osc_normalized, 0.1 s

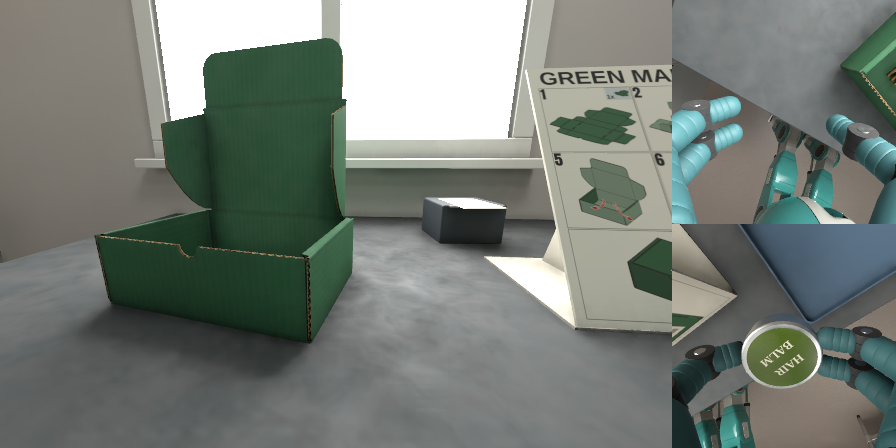R 379 -661 129, 0 0 -100, -53 -85 0, 48, tips 0 -36 135, 12 30 131, -12 30 131. L 353 362 192, 8 0 -100, 50 -86 4, 64, tips 0 41 140, 12 -40 142, -12 -40 141. Base. Camera 190 8 154, 97 9 -23, 9 -100 0

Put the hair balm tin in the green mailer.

[0.000, 0.000, 0.000, 0.000, 0.000, 0.000, 0.47, 0.000, 0.008, -0.007, 0.000, 0.008, 0.007, 0.000, 0.000, 0.000, 0.000, 0.000, 0.000, 0.000, 0.000, 0.000, -0.02, 0.000, 0.000, 0.000, 0.000, 0.000, 0.000, 0.000, 0.000, 0.000, 0.006, 0.089, -0.001]
